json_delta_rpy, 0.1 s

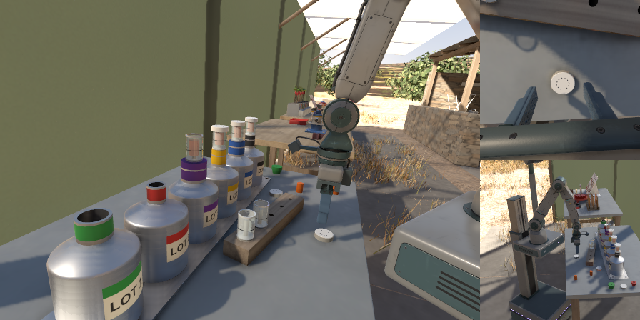R 352 139 69, 0 0 -100, 59 -81 0, 63. Base. Camera 16 622 338, 79 -55 -27, -56 -83 6

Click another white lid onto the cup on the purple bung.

{"arm": {"position": {"x": -0.1, "y": -0.9, "z": -1.7}}}
